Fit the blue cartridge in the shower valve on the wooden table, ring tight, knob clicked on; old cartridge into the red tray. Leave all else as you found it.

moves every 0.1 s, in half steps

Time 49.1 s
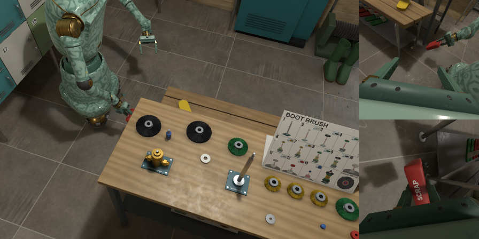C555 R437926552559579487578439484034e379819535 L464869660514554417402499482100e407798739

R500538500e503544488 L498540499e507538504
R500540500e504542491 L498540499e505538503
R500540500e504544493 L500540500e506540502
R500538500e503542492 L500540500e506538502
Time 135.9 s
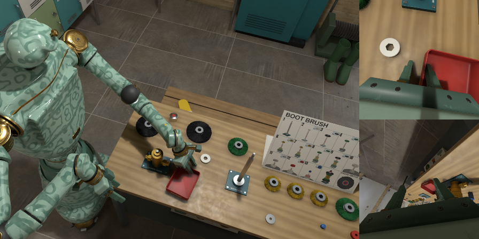C555 R460764347555583487463537585072e387717296 L534801393545586477456500410032e459748458

L495456504
L490414508501500498510
L485398526
R497498501 L481406547498500499500
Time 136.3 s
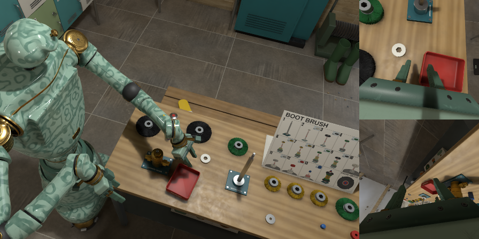C555 R460764347555583487463537585072e387717296 L531784396546586477456500410042e460749463

L476424568498500496500
R503500507502502501500 L472438585498500496500e485536569
R518504534508512510500 L471448594498502496500e481534572
R537508563517522518500 L470452595498502496500
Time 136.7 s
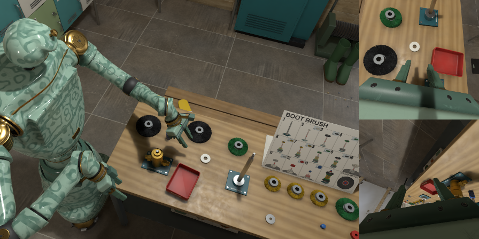C555 R462764349552585488466534588072e392717298 L526773412549583475455500411042e458756477

R548512583519528522500 L465460597498500496500
R547510584518530524500 L457470597499500494500
R546510583518530524500 L447480594497500493500
R546510583518530524500 L439490592496500495500e453524589
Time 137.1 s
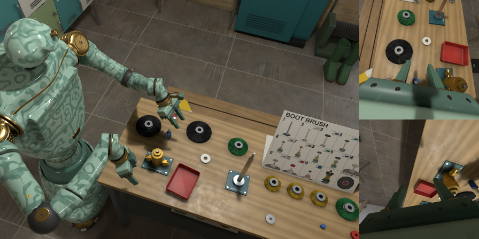C555 R474767369532594491485515598072e414717312 L515766435554580473455500411042e451761496

R546508583516530523500 L435500587498502496500e441522588
R546508583513530523500 L432510584499502494500e431516593
R547508584513530523500 L428512584499500494500e420508598
R547508584513530523500 L432514577498500496500e418500592
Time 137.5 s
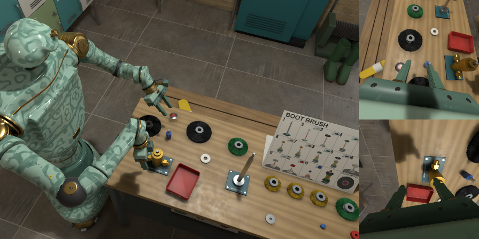C555 R484769387513599495506504600072e430715331 L501767452557577471454500411042e437765515

R548508583511530524500 L456508548e444496559
R544508575509528523500 L483504518500502500500e478498522
R527506547507518512500 Le497500505
R509502516503506502500
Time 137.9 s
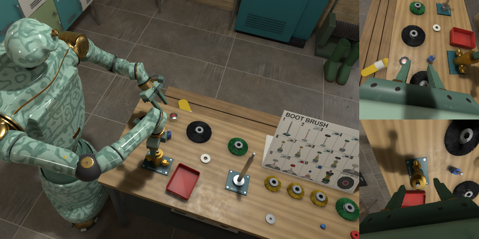C555 R491771401499600500523500597072e438714351 L497769457557577470453500411042e429764523

hold
hold
hold
hold
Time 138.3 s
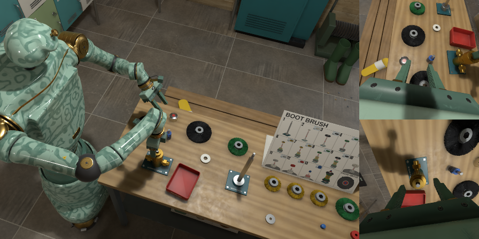C555 R491771400500600500522500597072e438714351 L497768457557577470454500411042e430764523

R501500498
R502500497
hold
hold
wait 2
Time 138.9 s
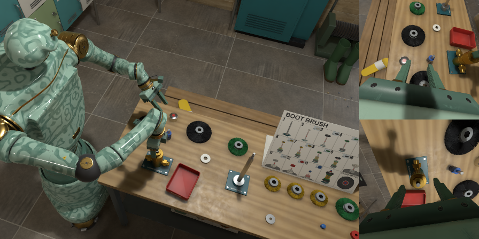C555 R492771400500600500522500597072e438714351 L497768456557577470454500411042e430764523

R500502500
R501516498
R502530497
R505538496
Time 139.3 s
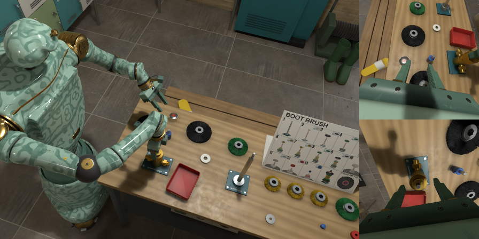C555 R492775399500600500522500597072e438716351 L497768456557577470454500411042e430764523

R505538496
R505538496
R503538495
R502528497
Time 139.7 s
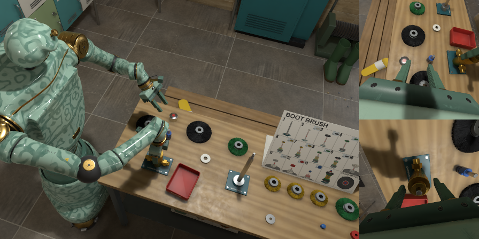C555 R493784398500600500522500597072e437721353 L497768456557577470454500411042e430764523

R500518500
R499508502
R498502499500502500500
R498500499
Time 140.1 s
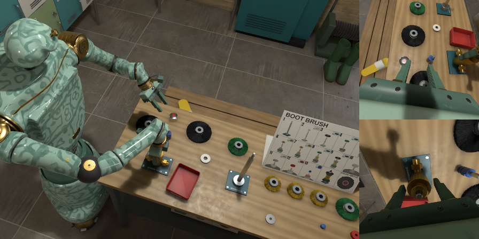C555 R493785398500600500523500597072e437723353 L497768457557577470454500411042e430764523

R500498500500500500460
R499498502500500500460
R500498500500500500460
R498500499500500500490
R498500499500500500490
